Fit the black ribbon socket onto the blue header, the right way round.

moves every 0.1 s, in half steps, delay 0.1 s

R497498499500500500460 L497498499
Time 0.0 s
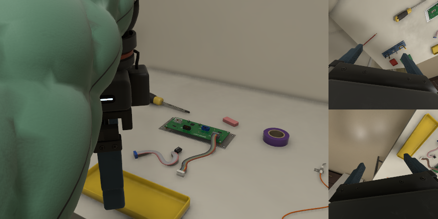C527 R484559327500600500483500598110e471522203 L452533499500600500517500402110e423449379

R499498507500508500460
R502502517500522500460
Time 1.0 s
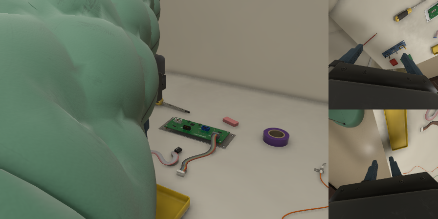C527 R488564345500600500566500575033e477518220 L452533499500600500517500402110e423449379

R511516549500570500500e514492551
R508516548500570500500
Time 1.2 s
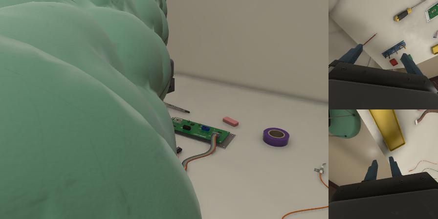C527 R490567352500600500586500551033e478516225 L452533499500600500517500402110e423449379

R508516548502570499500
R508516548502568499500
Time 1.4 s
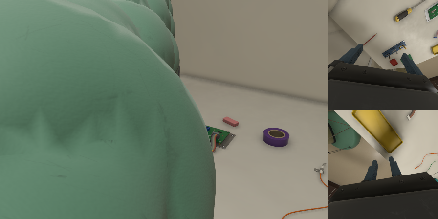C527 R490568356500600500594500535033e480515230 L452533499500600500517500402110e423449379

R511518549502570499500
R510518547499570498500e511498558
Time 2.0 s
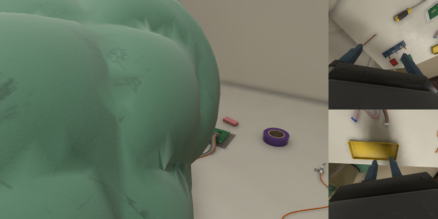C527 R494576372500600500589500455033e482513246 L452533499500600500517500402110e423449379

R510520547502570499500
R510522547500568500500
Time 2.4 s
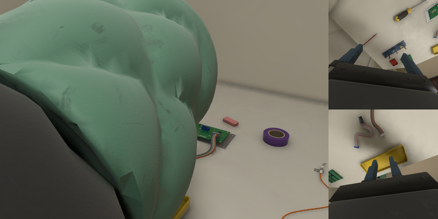C527 R496580381499600500563500422033e482513256 L452533499500600500517500402110e423449379

R510522547501572497500
R510522547502570499500e502506558
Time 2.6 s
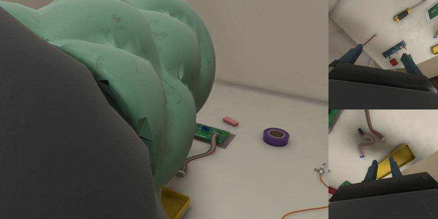C527 R498584388500600500535499406033e483513262 L452534500500600500517500402110e423449379

R510524547502570499500
R510524547500570500500
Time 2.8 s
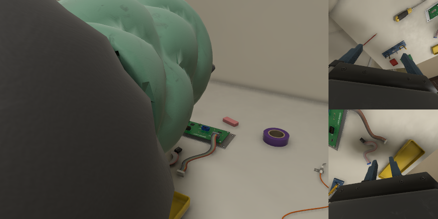C527 R499586391500600500517500401033e482512267 L452533499500600500517500402110e423449379

R510526547500570500500
R510526547502570499500
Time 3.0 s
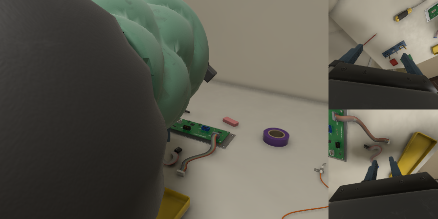C527 R500589396499600499492499400033e482513273 L452533499500600500517500402110e423449379

R509526545501568497500
R510524543501564497500
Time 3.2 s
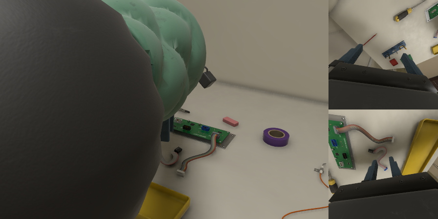C527 R501592402500600500467500406033e482514278 L452534499500600500517500402110e423449379

R508518535500552500500
R504512523500536500500
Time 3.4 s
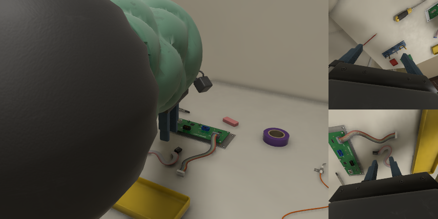C527 R502594406500600499449499414033e481514283 L452533499500600500517500402110e423449379

R501506511502520499500
R497500504502508499500
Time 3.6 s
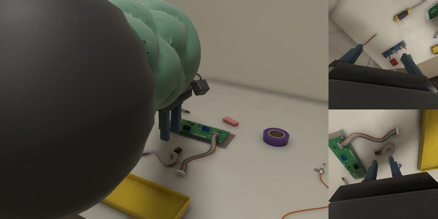C527 R502596407500600500442500419033e481514285 L452533499500600500517500402110e423449378

hold
hold
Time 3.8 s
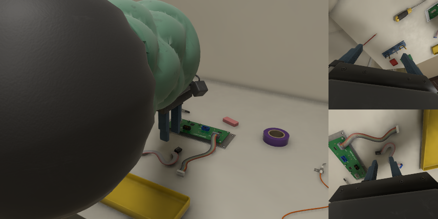C527 R502595407500600500441500419033e481515285 L452533499500600500517500402110e423449378

hold
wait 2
R497494495
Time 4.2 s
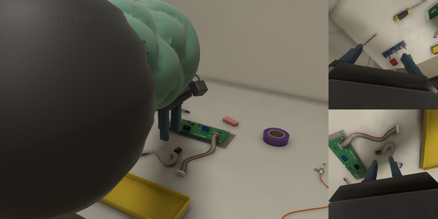C527 R502595408500600500442500419033e481515285 L452533500500600500517500402110e423449379

hold
R498494496
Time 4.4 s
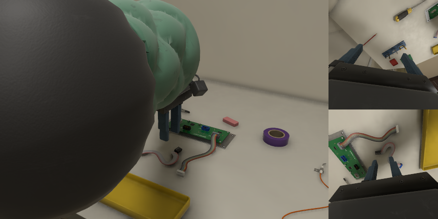C527 R502595407500600500442500419033e481514285 L452533499500600500517500402110e423449379

hold
hold
hold
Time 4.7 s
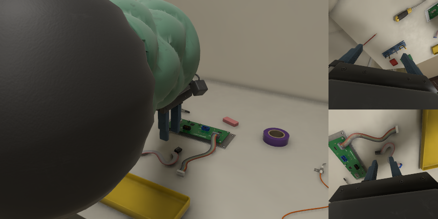C527 R502595407500600500442500419033e481514285 L452533499500600500517500402110e423449379

hold
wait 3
R499496498494500494500
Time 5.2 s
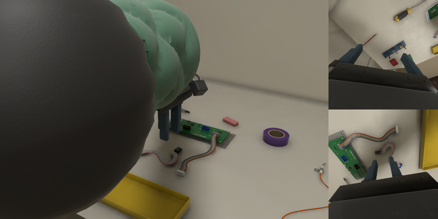C527 R502595407500600500442500419033e481514285 L452533499500600500517500402110e423449379

R502496499489500488500
R505498502482500480500
